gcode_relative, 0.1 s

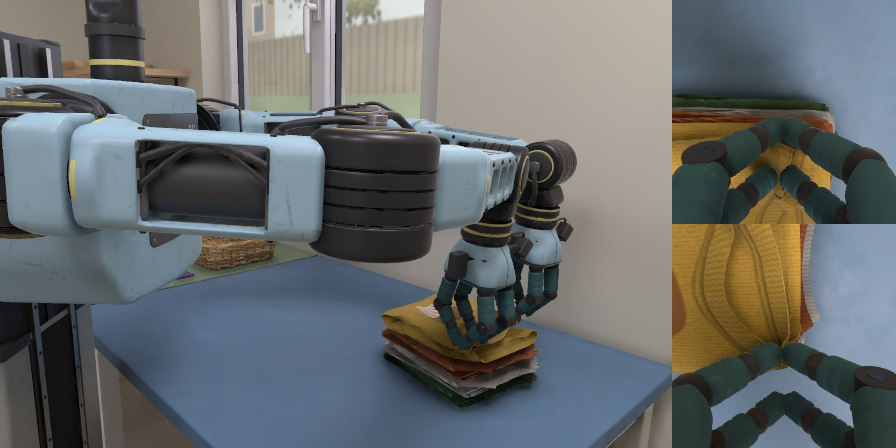R 490 17 104, -6 9 -99, 59 -80 -11, 0, tips 18 -9 129, 19 7 129, -19 5 128, -19 -5 128. L 587 128 102, -6 8 -99, 59 -80 -11, 0, tips 18 4 131, 19 -5 133, -19 -12 130, -19 4 132. Base. Camera 333 -651 392, -3 98 -21, 100 3 1

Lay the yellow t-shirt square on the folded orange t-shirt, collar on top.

T1 G91 G1 X0.9 Y-1.4 Z-0.4 A0.3 B0.5 C0.0 S0.0
T2 G91 G1 X0.8 Y-1.2 Z-0.3 A0.2 B0.2 C0.0 S0.0
